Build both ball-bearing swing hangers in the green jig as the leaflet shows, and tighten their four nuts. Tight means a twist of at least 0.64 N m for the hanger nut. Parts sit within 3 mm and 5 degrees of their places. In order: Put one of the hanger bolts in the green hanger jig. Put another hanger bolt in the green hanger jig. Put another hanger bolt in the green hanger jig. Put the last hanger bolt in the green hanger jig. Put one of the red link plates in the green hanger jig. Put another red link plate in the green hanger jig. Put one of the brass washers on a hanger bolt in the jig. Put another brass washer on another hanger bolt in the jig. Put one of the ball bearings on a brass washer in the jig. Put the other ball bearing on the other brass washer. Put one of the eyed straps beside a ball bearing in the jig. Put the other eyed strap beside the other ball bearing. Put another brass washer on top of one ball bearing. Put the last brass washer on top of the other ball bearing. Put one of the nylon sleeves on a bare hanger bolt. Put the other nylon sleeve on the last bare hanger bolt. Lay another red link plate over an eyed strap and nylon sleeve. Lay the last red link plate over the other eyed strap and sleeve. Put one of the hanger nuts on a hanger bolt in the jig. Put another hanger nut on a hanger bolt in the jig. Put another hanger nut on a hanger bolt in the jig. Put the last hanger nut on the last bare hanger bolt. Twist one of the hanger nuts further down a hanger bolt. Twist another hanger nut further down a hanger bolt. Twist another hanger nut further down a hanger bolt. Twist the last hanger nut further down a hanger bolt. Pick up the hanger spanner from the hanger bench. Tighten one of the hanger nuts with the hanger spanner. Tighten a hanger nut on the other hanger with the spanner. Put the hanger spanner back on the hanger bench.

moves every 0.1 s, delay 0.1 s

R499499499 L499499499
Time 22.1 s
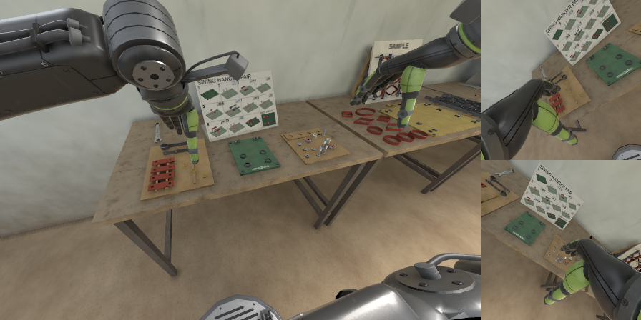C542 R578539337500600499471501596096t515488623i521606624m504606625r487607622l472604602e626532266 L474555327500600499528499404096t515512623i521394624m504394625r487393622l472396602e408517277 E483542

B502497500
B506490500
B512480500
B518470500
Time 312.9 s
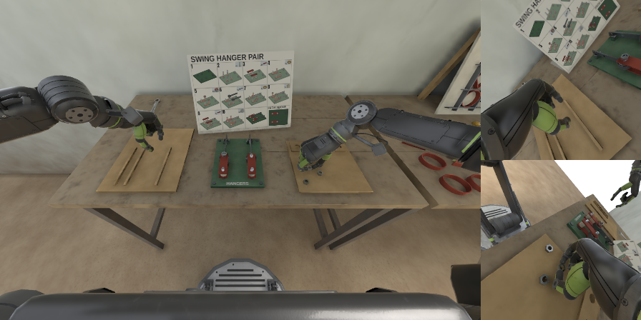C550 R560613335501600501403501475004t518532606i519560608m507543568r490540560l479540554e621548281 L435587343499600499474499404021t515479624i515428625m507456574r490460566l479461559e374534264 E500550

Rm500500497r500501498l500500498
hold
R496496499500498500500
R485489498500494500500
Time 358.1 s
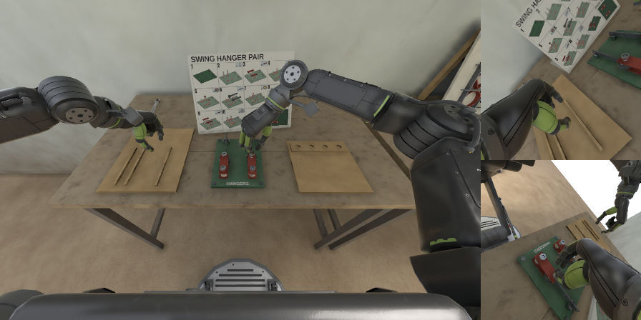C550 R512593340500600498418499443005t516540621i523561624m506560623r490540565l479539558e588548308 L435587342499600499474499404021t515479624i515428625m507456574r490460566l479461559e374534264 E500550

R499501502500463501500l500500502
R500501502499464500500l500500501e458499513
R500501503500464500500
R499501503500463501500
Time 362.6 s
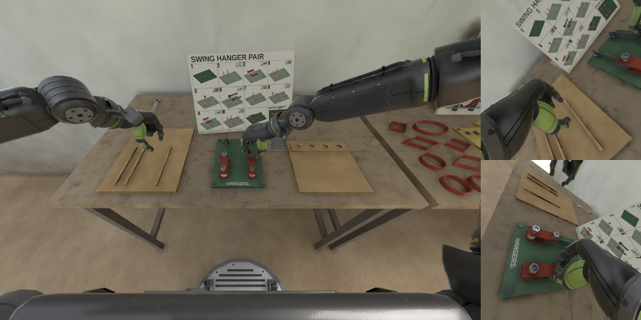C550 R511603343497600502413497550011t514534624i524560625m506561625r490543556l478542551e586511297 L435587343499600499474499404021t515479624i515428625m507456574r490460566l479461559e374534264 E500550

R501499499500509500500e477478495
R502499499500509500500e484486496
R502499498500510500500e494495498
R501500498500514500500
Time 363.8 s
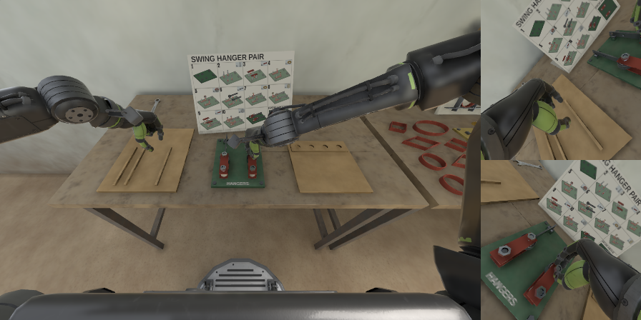C550 R511603343500600503486497599011t515534624i524560625m506560624r490543556l478542551e578516304 L435587343499600499474499404021t515479624i515428625m507456574r490460566l479461559e374534264 E500550

R500499501500548500500t502508497i499495498e461514516
R500499501500548499500t501509497e467526518
R501499501500549500500t501510497i499494498m501497499
R501499500500545500500
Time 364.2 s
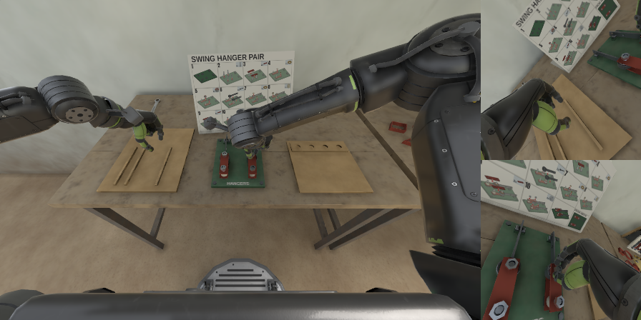C550 R511603343502600502555497583011t515534623i524560625m505560624r490543556l478542551e564525310 L435587343499600499474499404021t515479624i515428625m507456574r490460566l479461559e375534265 E500550

R501499499500528500500
R501499499499510500500
hold
hold
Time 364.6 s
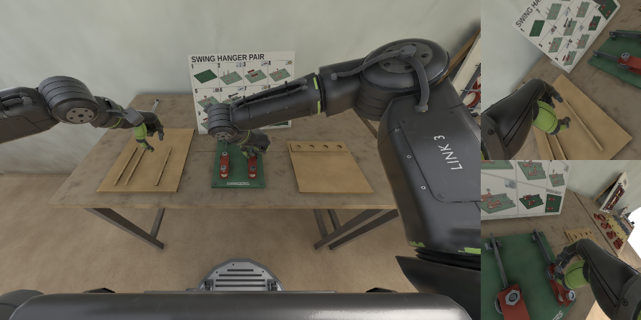C550 R511603343503600500580497559011t515534624i524560625m507560624r490543556l478542551e559527311 L435587342499600499474499404021t515479624i515428625m507456574r490460566l479461559e375534264 E500550

hold
R501499500
R501499501
hold
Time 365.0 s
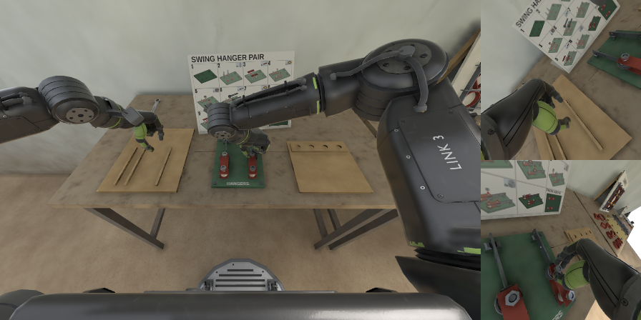C550 R511603343503600500580497560011t515534624i524560625m507560624r490543556l478542551e558527311 L435587343499600499474499404021t515479624i515428625m507456574r490460566l479461559e374534264 E500550

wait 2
Rt501505499i499497499m500498500
Rt501500500i500500501m500499500
Rt500498500i500502500m500502500
Rt500497500i500503500m500504500
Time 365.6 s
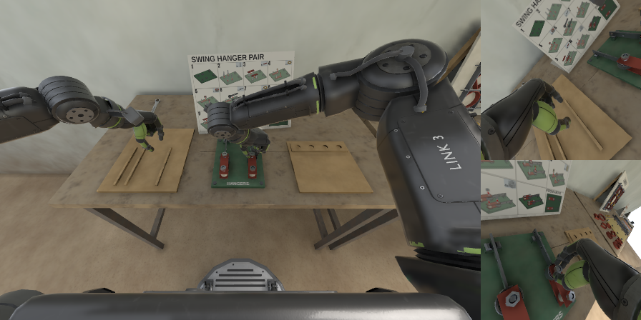C550 R511603344503600500580497560013t515532624i524561626m507560625r490543556l478542551e558527311 L435587343499600499474499404021t515479624i515428625m507456574r490460566l479461559e374534265 E500550

hold
Rm500502500
R501499499i500501500
hold
R501499499500489500500
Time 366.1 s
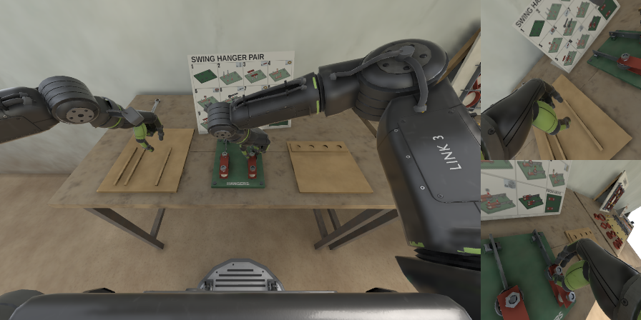C550 R511603344503600500580497560019t514530624i524563625m507564625r490543556l478542551e558527311 L435587343499600499474499404021t515479624i515428625m507456574r490460566l479461559e374534264 E500550

R500498498500470500500t501501499e519491496
R500498497500456500500
R500498496500452500500
R501499497500452500500t500499501i500501500m500501500r500499502l500499501e542496489
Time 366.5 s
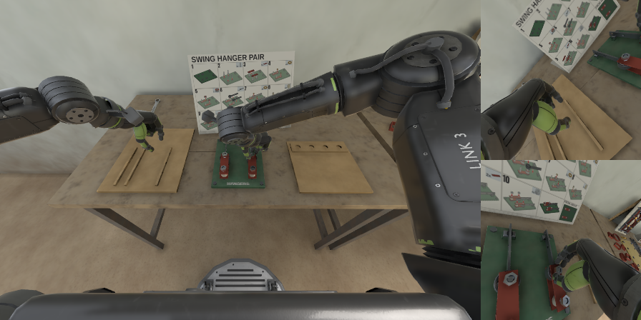C550 R510603343503600501544498590018t515531623i524563625m507564625r490543556l478542551e571524309 L435587342500600499474499404021t515479624i515428625m507456574r490460566l479461559e374534264 E500550

R502499498500452501500t500498501r500498506l501498505
R502499498500452501500r500499505l500498504e545502485
R502499499500452501500i500501500m500501500r500499503l501498506
R502499499500456501500r500498504l500499504
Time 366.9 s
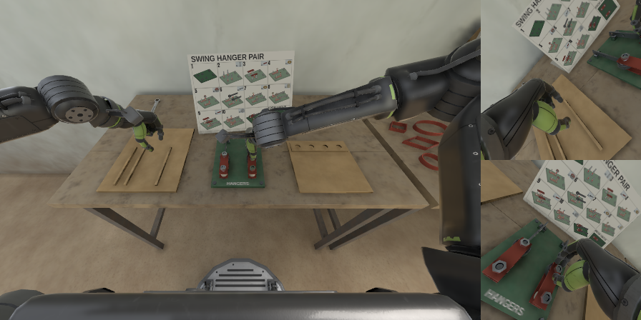C550 R510603343500600502464498593020t515529624i524564625m507565625r490541561l478540555e589524303 L435587343499600500474499404021t515479624i515428625m507456574r490460566l479461559e374534264 E500550

R502500499500465501500l500500504e516495489
R502499500500470501500l500500502
R501498500500472500500r500500502
R502498500500474500500
